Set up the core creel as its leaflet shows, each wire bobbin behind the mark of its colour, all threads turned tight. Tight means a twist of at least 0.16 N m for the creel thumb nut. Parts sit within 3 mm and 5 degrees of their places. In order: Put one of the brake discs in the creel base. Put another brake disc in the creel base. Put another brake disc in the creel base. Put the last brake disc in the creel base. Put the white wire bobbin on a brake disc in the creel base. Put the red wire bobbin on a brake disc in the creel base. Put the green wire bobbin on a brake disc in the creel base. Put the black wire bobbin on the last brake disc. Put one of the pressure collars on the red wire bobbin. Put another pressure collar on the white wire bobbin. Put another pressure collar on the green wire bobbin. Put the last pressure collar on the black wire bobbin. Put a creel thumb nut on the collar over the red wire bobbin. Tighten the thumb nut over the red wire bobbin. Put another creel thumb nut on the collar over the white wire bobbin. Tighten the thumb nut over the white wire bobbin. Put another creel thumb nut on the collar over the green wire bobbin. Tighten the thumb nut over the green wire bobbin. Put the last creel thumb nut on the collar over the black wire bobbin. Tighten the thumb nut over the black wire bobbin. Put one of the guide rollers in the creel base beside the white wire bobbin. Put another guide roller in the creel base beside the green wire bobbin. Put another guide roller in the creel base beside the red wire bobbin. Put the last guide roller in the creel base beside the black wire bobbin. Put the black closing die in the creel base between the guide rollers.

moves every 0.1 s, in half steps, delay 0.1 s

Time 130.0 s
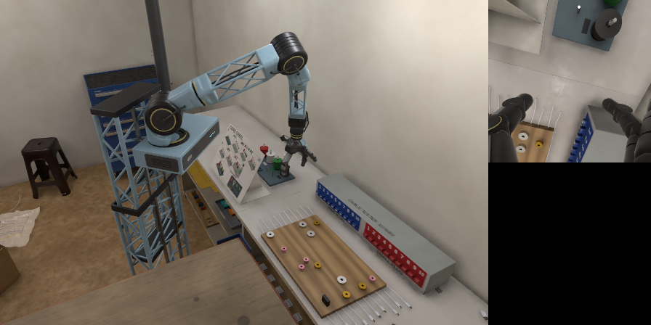C532 R566745620500600500579500561109t500429676i530625657m500562678r470624657e541581559

R517486381t500508499m500489500e493476411
R514490382t500508500m500488500e492480413
R514492382500500500500t500509500m500488495e488480414
R510496380t500509500m500488490e486484416
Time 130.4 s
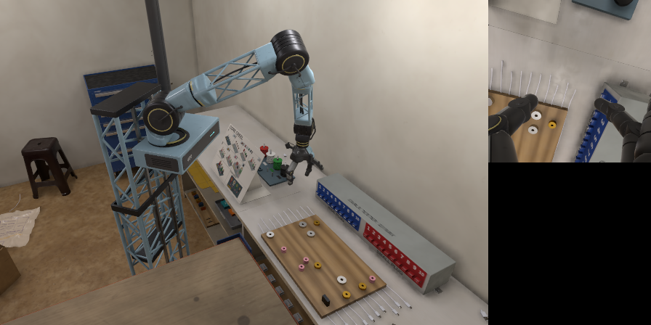C532 R569742595500600500579500561085t500438676i530625657m500547677r470624657e539576540

R508498382t500510500m500489486e484488416
R510498380t500509500m500496492e482492415
R513500380t500509498m500497493e481496413
R514502382t500510492m500497495e479500415
